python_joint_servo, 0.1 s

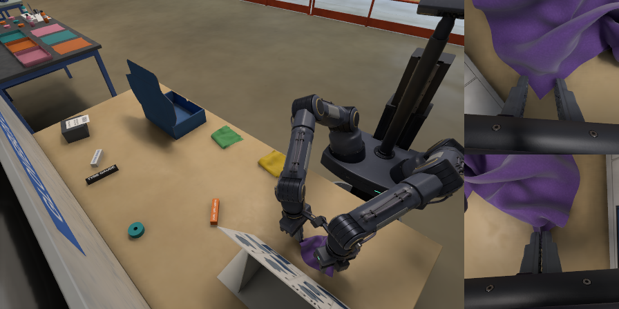R joints -4 55 13 57 -17 71 -68, 619 -87 830, -1 25 -97, 100 -9 -3, 2. L joints -15 69 10 36 -29 83 -100, 649 38 822, 0 0 -100, -82 57 0, 32. Torso joints 389. Base. Camera 1071 62 1675, -52 -49 -70, -64 76 -6
right.servo_j([-0.063, 0.958, 0.223, 1.000, -0.299, 1.234, -1.180])
right.gripper.move(0.002)
left.servo_j([-0.264, 1.199, 0.172, 0.635, -0.498, 1.450, -1.745])
left.gripper.move(0.032)
torso.move(0.389)
base.move(0.000, 0.000, 0.000)

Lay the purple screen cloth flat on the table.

right.gripper.move(0.000)
left.servo_j([-0.260, 1.200, 0.176, 0.639, -0.497, 1.444, -1.754])
left.gripper.move(0.035)
